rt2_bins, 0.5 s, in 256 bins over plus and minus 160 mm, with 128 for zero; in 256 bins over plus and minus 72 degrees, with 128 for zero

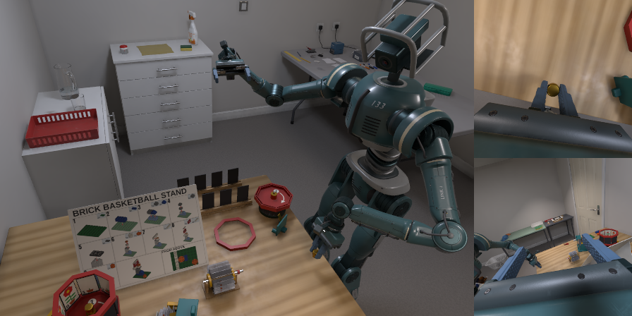R 542 -254 1313, 21 97 -7, 97 -22 -5, 110. L 386 241 836, 31 1 -95, 7 -100 1, 22. Base. Camera 949 878 1789, -30 -77 -57, -94 34 3

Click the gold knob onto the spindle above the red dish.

0 128 128 128 128 128 128 0 131 62 172 128 128 108 252 128 128 128
